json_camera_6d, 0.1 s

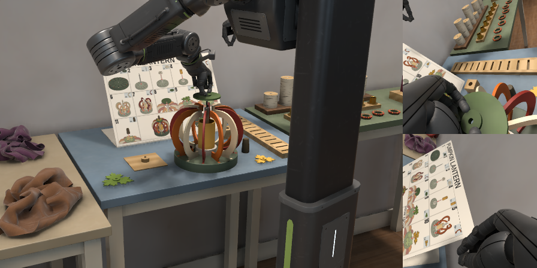R 108 -335 1943, -2 94 35, -97 -10 22, 0, tips 13 37 104, 20 44 105, 5 42 106, -8 35 51, -18 34 46. L 17 -117 1629, 14 97 22, -33 25 -91, 13, tips 14 -22 90, 14 -57 92, 5 -37 57, -8 -35 50, -18 -34 45. Base. Camera 1472, 1 -94 -35
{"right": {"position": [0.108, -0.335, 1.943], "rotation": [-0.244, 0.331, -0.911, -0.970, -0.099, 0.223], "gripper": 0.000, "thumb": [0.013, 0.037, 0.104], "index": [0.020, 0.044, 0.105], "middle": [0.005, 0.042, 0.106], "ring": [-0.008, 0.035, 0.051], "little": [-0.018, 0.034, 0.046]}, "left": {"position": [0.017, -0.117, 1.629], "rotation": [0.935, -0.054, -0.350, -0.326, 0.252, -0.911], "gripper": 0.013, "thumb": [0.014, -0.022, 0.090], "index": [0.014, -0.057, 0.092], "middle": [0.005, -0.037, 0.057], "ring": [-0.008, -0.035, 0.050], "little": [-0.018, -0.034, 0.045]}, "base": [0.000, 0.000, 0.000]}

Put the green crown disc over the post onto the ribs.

{"right": {"position": [0.108, -0.335, 1.943], "rotation": [-0.244, 0.331, -0.911, -0.970, -0.099, 0.223], "gripper": 0.000, "thumb": [0.013, 0.041, 0.103], "index": [0.019, 0.042, 0.105], "middle": [0.005, 0.040, 0.104], "ring": [-0.009, 0.035, 0.051], "little": [-0.018, 0.034, 0.046]}, "left": {"position": [0.016, -0.115, 1.629], "rotation": [0.935, -0.054, -0.350, -0.326, 0.252, -0.911], "gripper": 0.000, "thumb": [0.015, -0.025, 0.089], "index": [0.015, -0.054, 0.091], "middle": [0.005, -0.037, 0.057], "ring": [-0.008, -0.035, 0.050], "little": [-0.018, -0.035, 0.045]}, "base": [0.000, 0.000, 0.000]}
